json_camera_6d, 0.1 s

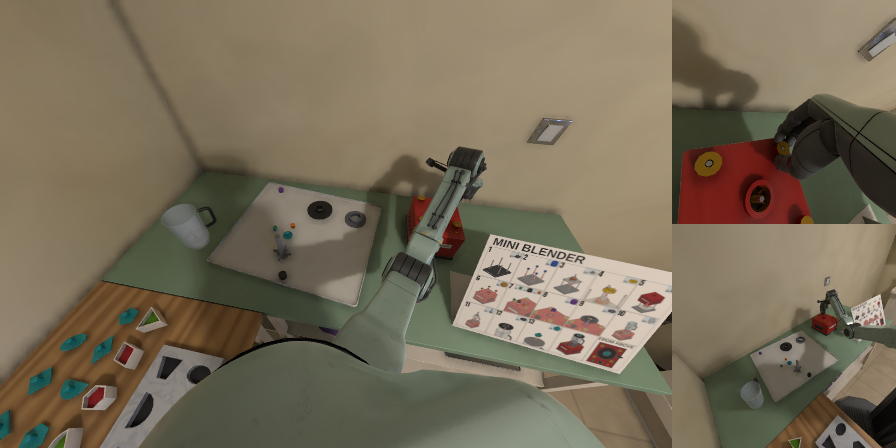R 426 -84 823, 0 65 76, 79 -47 40, 19, tips 15 38 148, 32 73 149, 9 79 150, -14 52 68. Base. Head -29 49. Camera 713, 0 -65 -76
{"arm": {"position": [0.426, -0.084, 0.823], "rotation": [-0.619, -0.597, 0.510, 0.786, -0.474, 0.397], "gripper": 0.019, "thumb": [0.015, 0.038, 0.148], "index": [0.032, 0.073, 0.149], "middle": [0.009, 0.079, 0.150], "ring": [-0.014, 0.052, 0.068]}, "base": [0.000, 0.000, 0.000], "head": [-0.499, 0.861]}

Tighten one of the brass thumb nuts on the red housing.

{"arm": {"position": [0.426, -0.083, 0.822], "rotation": [-0.620, -0.595, 0.511, 0.785, -0.473, 0.401], "gripper": 0.030, "thumb": [0.017, 0.031, 0.148], "index": [0.031, 0.079, 0.149], "middle": [0.008, 0.085, 0.150], "ring": [-0.014, 0.050, 0.071]}, "base": [0.000, 0.000, 0.000], "head": [-0.499, 0.861]}
